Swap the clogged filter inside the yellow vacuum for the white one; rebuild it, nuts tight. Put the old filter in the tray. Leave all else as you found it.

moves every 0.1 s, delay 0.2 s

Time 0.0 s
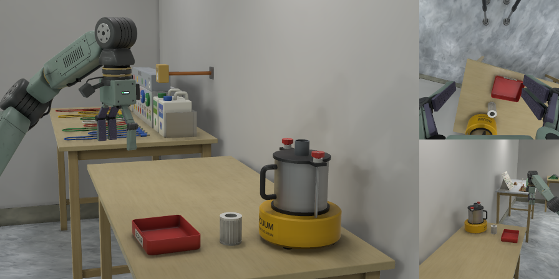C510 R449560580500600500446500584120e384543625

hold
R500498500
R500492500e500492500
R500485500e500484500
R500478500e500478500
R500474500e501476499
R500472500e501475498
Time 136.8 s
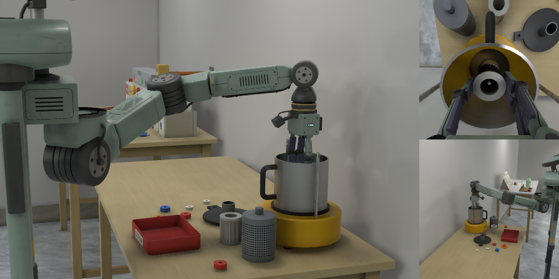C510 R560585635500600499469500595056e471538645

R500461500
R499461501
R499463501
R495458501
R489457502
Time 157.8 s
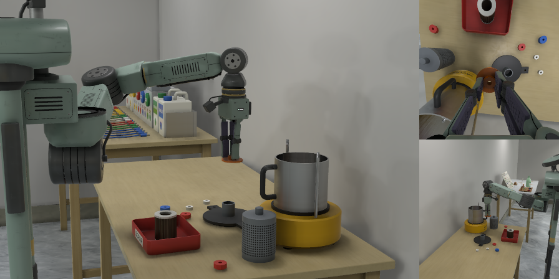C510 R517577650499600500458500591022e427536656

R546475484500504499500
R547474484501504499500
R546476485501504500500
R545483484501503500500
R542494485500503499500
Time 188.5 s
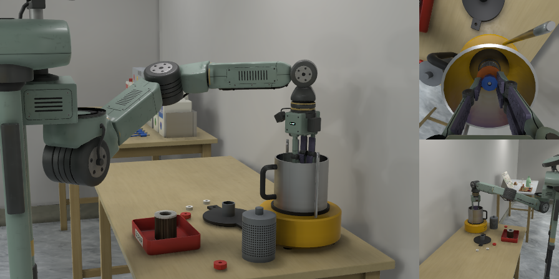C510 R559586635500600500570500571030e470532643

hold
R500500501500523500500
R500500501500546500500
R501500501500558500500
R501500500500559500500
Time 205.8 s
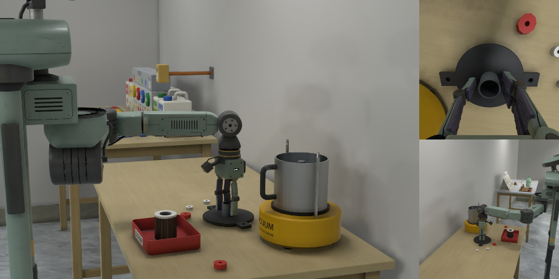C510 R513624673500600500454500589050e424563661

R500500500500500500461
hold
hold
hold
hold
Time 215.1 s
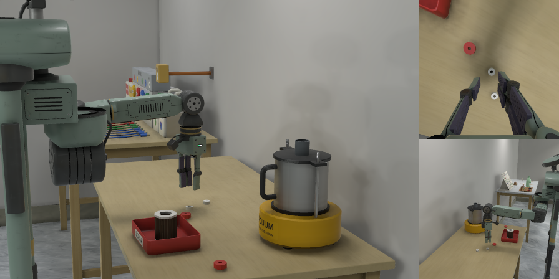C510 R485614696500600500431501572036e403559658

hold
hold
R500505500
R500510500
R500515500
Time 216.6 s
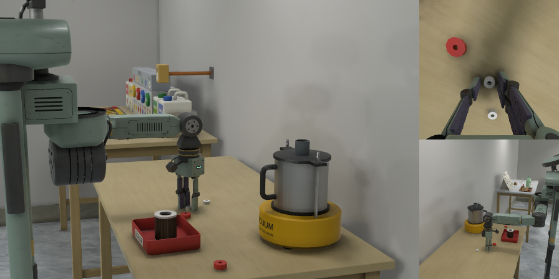C510 R484629697500600500429500570032e402566658

hold
hold
hold
hold
R501500500500500500504
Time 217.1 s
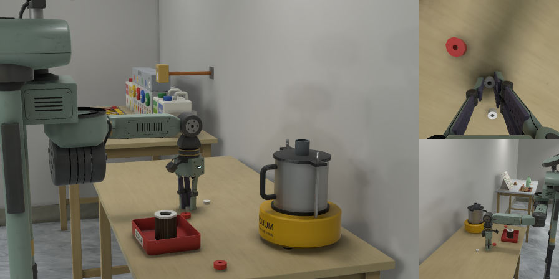C510 R484629697500600500429500570020e402566658

hold
hold
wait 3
R500494500
R500485499
R503471495500502500500
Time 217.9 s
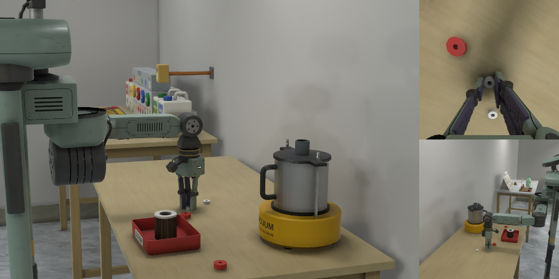C510 R484628697500600500429500570019e402565658

R507462489499504500500
R515460478499505501500
R521464467500505501500
R526467460500505500500
R526470458500505500500
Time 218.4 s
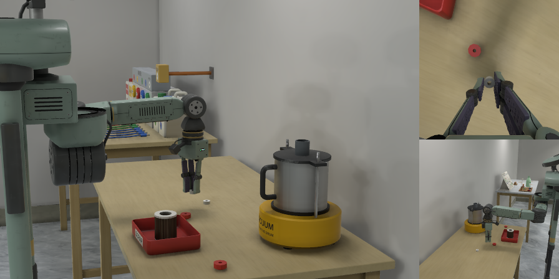C510 R488613690500600500433500574019e404558658

R527471458499505500500
R527471458499505500500
R527471458499505500500
R528471458499506500500
R529471460500506500500
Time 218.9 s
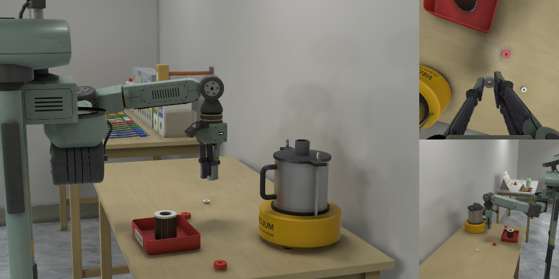C510 R502597669500600500440500580019e412549658

R531471461500506500500
R532471463500505500500
R534471464499505500500
R537470466499505500500
R538471468500505500500
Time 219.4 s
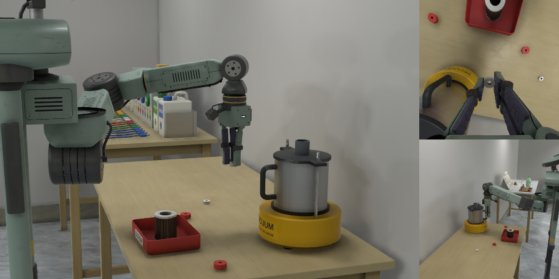C510 R518582649500600501448499585019e428540657

R540470469500505499500
R541471471500505499500
R541472473500505499500
R542471472500506500500
R542471472500506500500
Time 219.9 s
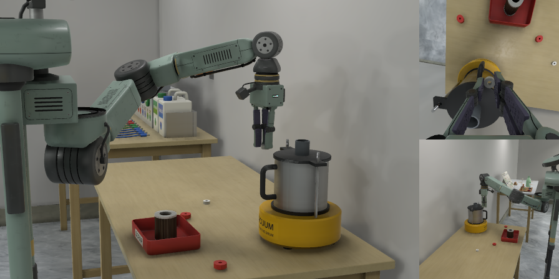C510 R538566633500600500456500590019e451532651

R542473472500505499500
R541480473501505499500
R538491476501505499500
R529509482501504499500
R520525488500503499500
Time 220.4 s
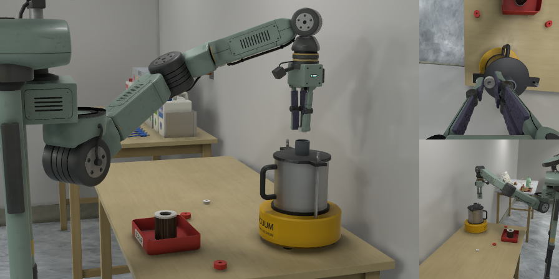C510 R559554618499600500465500594019e475525636

R510529494500503499500
R504523498e498508506
R500511500500501500500
hold
hold
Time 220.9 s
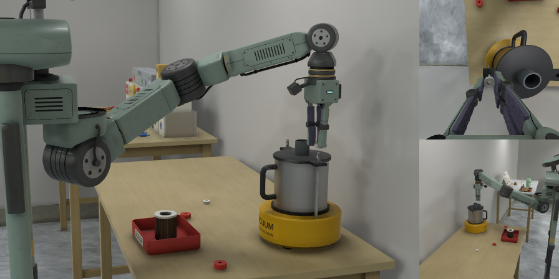C510 R567564614500600500469500595019e483529632

hold
R500501500
R499503500
R499505500
R500506500
R500506500
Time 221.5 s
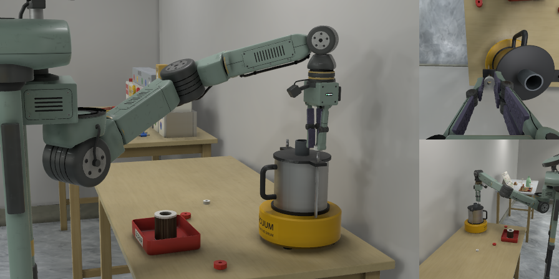C510 R566565614500600500470500595019e482530633

R500506500
R500505500
R500505500
R500506500
R500506500
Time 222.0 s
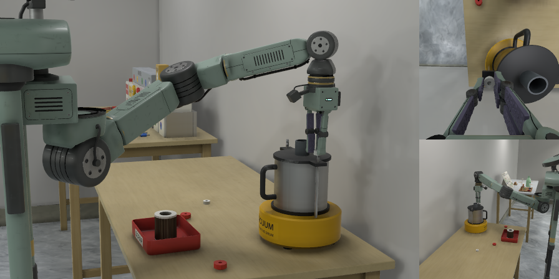C510 R566568614500600500470500595019e482531634

R500506500
R500506500
R500506500
R500505500
R500503500
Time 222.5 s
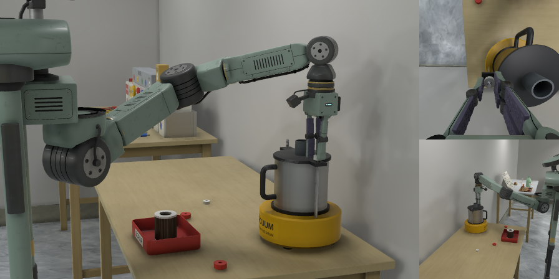C510 R566571614500600500470500595019e482532635

hold
hold
R500500500500500500516
hold
hold
hold
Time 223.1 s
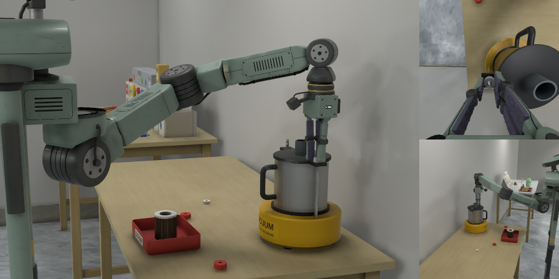C510 R566572614500600500470500595020e482533635

hold
hold
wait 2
R500493500
R500485500
R499474500500499500500
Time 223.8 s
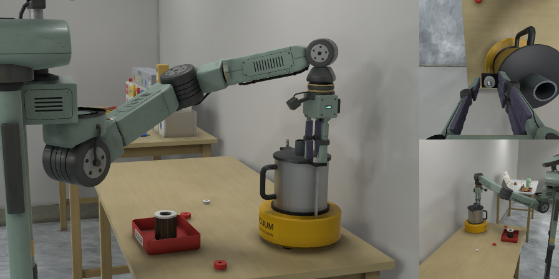C510 R566572614500600500470500595036e482533635

R498467502500498500500
R492463508500496500500
R485467515500495500500
R475482524500494500500
R467499531500494500500
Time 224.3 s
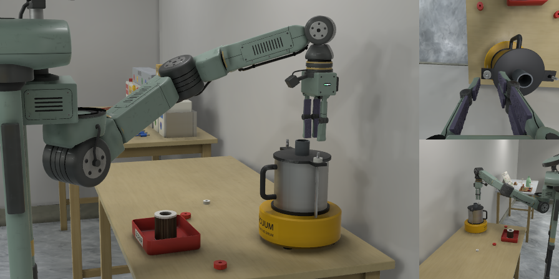C510 R564557616500600500466500594036e482527632

R462514536500494500500
R462520537500494500500
R463523536500493501500
R463524536500493501500e458509522
R463524536500493501500e457509519
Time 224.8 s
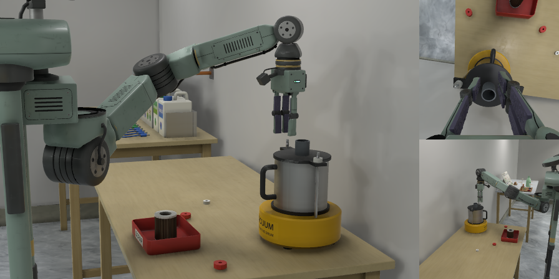C510 R547559632501600500456500590036e464527644

R463523537499493500500
R465523538499493500500
R467523540500493501500
R469524542500493501500
R471523542500494500500
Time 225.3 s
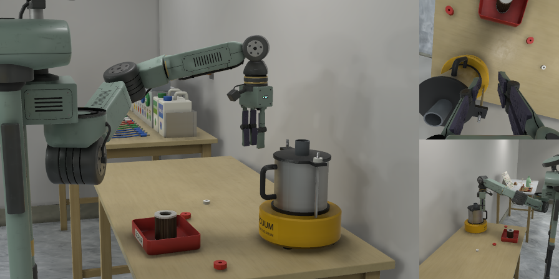C510 R528572651501600500445500584036e443533654

R473523544500494500500
R476523544500493500500
R478523545501493501500
R478523548501493501500
R479523548501493500500
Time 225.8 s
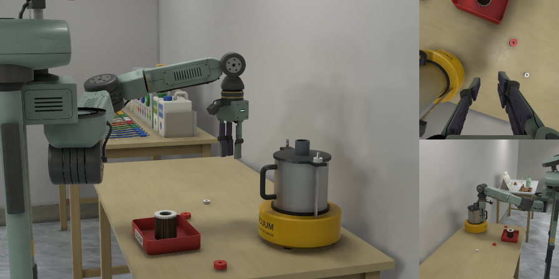C510 R514584674500600499435501576036e428541658

R480523547500493500500
R481523546500494500500
R480526547501493500500
R481532543501493500500
R484538537501493500500
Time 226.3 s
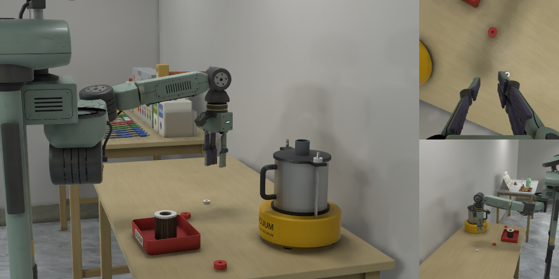C510 R504596698500600499427501568036e423548659

R490543526501494500500
R493545518501494500500
R497536509501496500500
R499523503501497500500
R501510500
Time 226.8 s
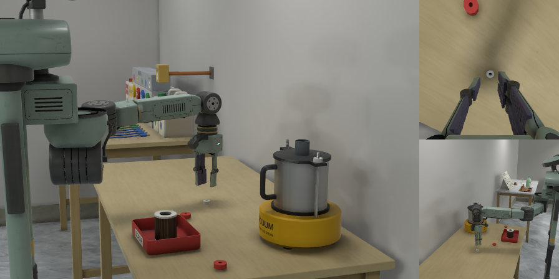C510 R497616713500600499419500559036e423558661

hold
R500500500
hold
R500501500
R500505500
R500510499
R500515499
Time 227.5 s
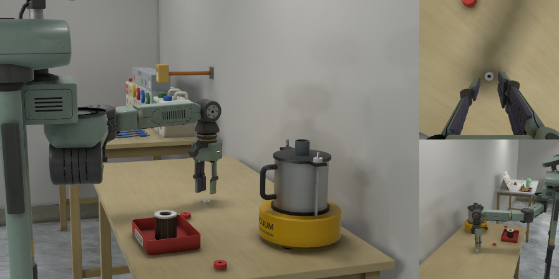C510 R497621713500600500418500558036e423561661

R500517500
R500515500
R500511500
R500506500
hold
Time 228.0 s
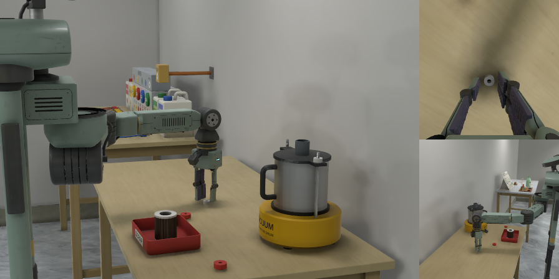C510 R497628713500600500418500558036e423565661

hold
R500500500500500500477
hold
hold
hold
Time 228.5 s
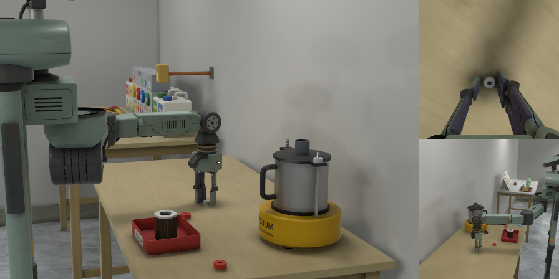C510 R497629713500600500418500558033e423565661

hold
hold
hold
hold
R500500500500500500504
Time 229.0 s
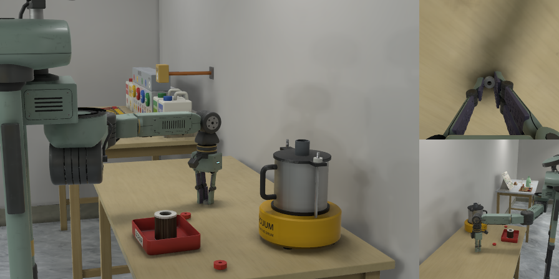C510 R497629713500600500418500558019e423565661

hold
hold
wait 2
R500493500
R501485500500501500500
R503472497500503500500
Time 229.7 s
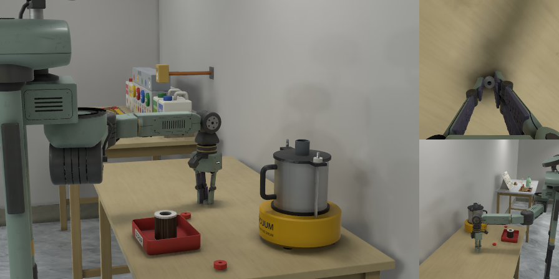C510 R497629713500600500418500558019e423565661

R508463492500504500500
R516457483500506500500
R523460476499507500500
R529462471499507500500
R531464469500507500500
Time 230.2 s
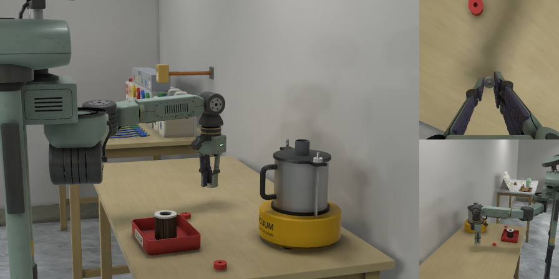C510 R502612708500600501423500563019e424558661

R533464467500507500500
R532465468500507500500
R532465468499507500500
R531466469499507500500
R531465469500507500500
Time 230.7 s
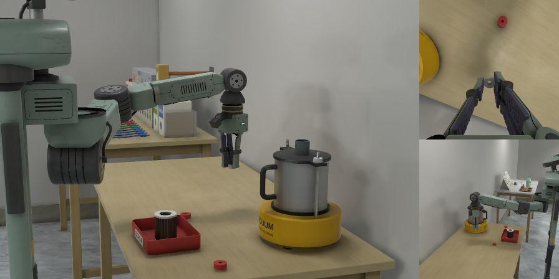C510 R518594692500600501431500573019e434548659

R531465469500507500500
R532465468500507500500
R532465468500506500500
R531466468500506500500
R531466468500507500500
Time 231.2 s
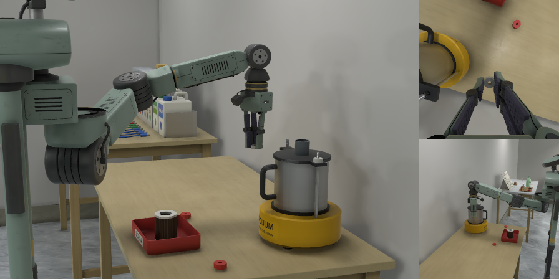C510 R534575676500600500441500581019e448539655

R530467470500507500500
R528472472500506500500
R524486476500505500500
R517502482500504500500
R510513490500503499500
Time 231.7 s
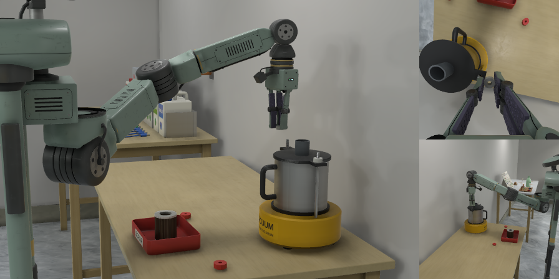C510 R549559660499600500450500587019e465531645

R504515497500502499500
R501511500
hold
hold
hold
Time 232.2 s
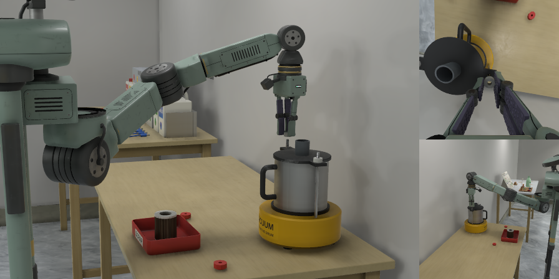C510 R553564657500600500454500589019e469533644

hold
R500501500
R500502500
R499504500
R499505500
R500505500
R501505500
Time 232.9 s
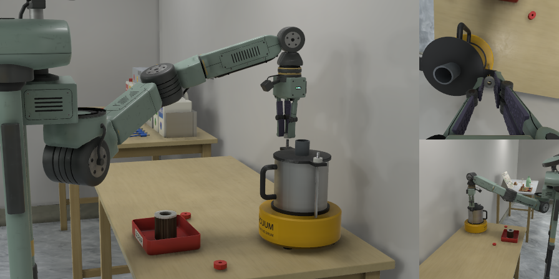C510 R553566657500600500454500589019e468533645

R500505500
R500505500
R500505500
R500506500
R500506500
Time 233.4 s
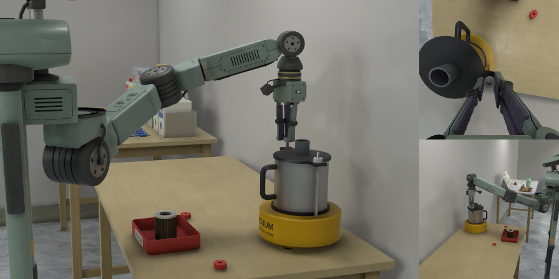C510 R553568657500600500454500589019e468534645

R500505501
R500505500
R500506500
R500506500
R500504500
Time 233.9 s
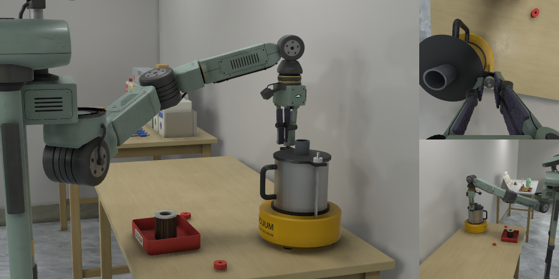C510 R553571656500600500454500589019e467536646

R500502500
R500501500
hold
hold
R500501500500501500516
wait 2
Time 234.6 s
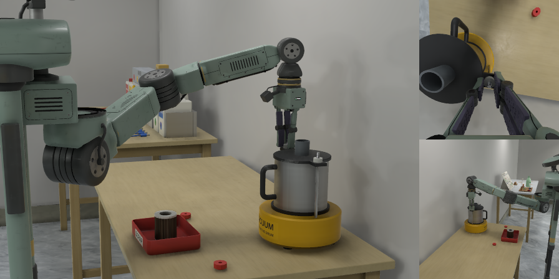C510 R553572657500600500454500589019e467537647

hold
hold
hold
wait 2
R500492500
R500484500
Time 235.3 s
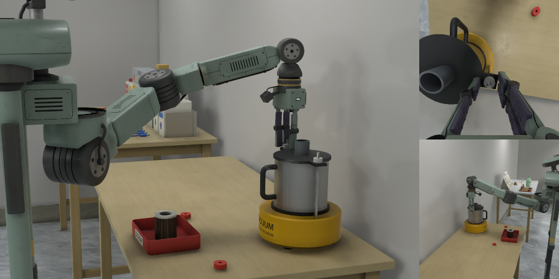C510 R553572657500600500454500589036e467537647

R499473499
R496469497500500500508
R490473491
R481483483
R471500474500501501500
